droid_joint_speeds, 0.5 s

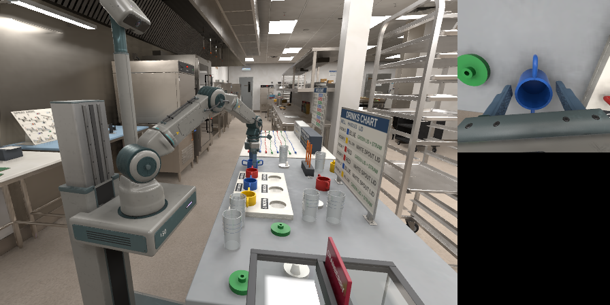R joints -59 53 8 64 -7 63 47, 351 586 35, -1 0 -100, 35 -94 0, 77. Torso joints 499. Base. Camera 537 -639 422, -25 93 -26, 97 25 0

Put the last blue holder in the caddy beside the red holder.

[0.00, 0.01, 0.00, 0.00, 0.00, -0.01, 0.00, 0.51, 0.000, 0.000, 0.000, 0.000]
